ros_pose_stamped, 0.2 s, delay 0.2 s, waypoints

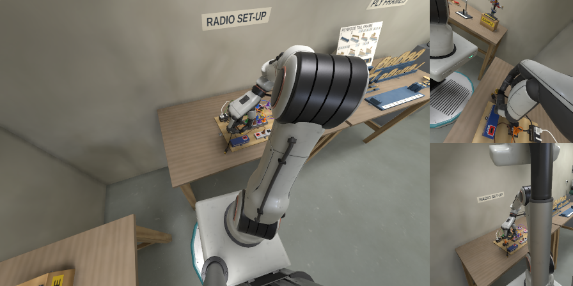R 427 -96 168, -15 0 -99, -8 100 1, 2, tips 24 49 154, 26 82 156, 9 64 89, -15 61 80, -31 59 72. Base. Camera 12 138 715, 57 -14 -81, -25 -97 0
pose: {position: {x: 0.4267, y: -0.0958, z: 0.1682}, orientation: {x: 0.040, y: -0.996, z: -0.002, w: 0.077}}
gripper: {position: 0.0024}
thumb: {thumb_x: 0.0238, thumb_y: 0.0494, thumb_z: 0.1542}
index: {index_x: 0.0256, index_y: 0.0824, index_z: 0.1558}
middle: {middle_x: 0.0090, middle_y: 0.0638, middle_z: 0.0893}
ring: {ring_x: -0.0147, ring_y: 0.0608, ring_z: 0.0797}
little: {little_x: -0.0312, little_y: 0.0591, little_z: 0.0724}
base: {forward: 0.0000, left: 0.0000, turn_left: 0.000}

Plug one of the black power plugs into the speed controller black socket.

pose: {position: {x: 0.4389, y: -0.1227, z: 0.0749}, orientation: {x: 0.048, y: -0.995, z: 0.006, w: 0.087}}
gripper: {position: 0.0000}
thumb: {thumb_x: 0.0242, thumb_y: 0.0562, thumb_z: 0.1514}
index: {index_x: 0.0266, index_y: 0.0754, index_z: 0.1522}
middle: {middle_x: 0.0090, middle_y: 0.0630, middle_z: 0.0890}
ring: {ring_x: -0.0150, ring_y: 0.0613, ring_z: 0.0794}
little: {little_x: -0.0305, little_y: 0.0591, little_z: 0.0724}
base: {forward: -0.0003, left: -0.0004, turn_left: 0.000}
